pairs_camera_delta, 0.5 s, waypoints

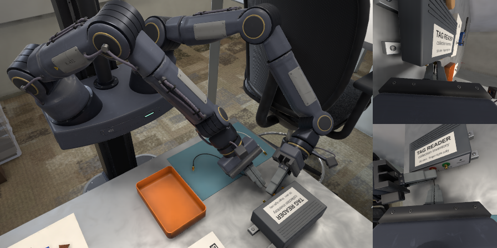R 202 161 749, 62 75 23, -75 65 -12, 1. L 229 178 727, -58 81 -11, -45 -43 -78, 7. Base. Camera 662, -2 -75 -66

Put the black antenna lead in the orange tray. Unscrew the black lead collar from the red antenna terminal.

R: position x=+0 y=+0 z=+0 rotation rx=-0.1 ry=+0.1 rz=+0.0 grip=-1 | L: position x=-1 y=+2 z=+0 rotation rx=+5.4 ry=+4.5 rz=-5.2 grip=+15 | base forward=+0 left=+0 turn_left=+0.0
